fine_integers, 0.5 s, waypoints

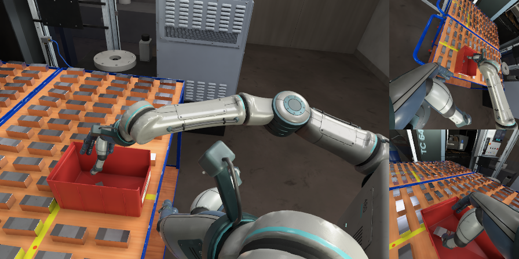R 739 125 1041, 24 45 -86, 88 -48 0, 63, tips 15 9 122, 24 87 123, 7 87 123, -8 31 78, -18 32 70. L 390 201 1239, 26 -89 -37, -62 -45 64, 93, tips 15 10 122, 21 -103 119, 4 -105 123, -13 -106 119, -28 -102 98. Camera 297 417 1539, 35 -70 -62, -86 -50 8
73851,12470,104118,-24052,-14287,-6581,6300,1537,874,12202,2378,8692,12313,669,8657,12288,-849,3127,7803,-1815,3206,7047,38962,20065,123911,19535,-5215,7072,9310,1496,973,12202,2128,-10340,11906,397,-10491,12290,-1257,-10562,11937,-2830,-10153,9840

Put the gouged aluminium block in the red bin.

68296,9689,109118,-24030,-14300,-6536,6556,1535,717,12194,2371,8779,12304,665,8782,12284,-894,3043,7682,-1789,3175,6933,38922,20034,123931,19544,-5219,7076,9310,1496,973,12202,2128,-10339,11906,397,-10490,12291,-1257,-10562,11937,-2830,-10153,9841
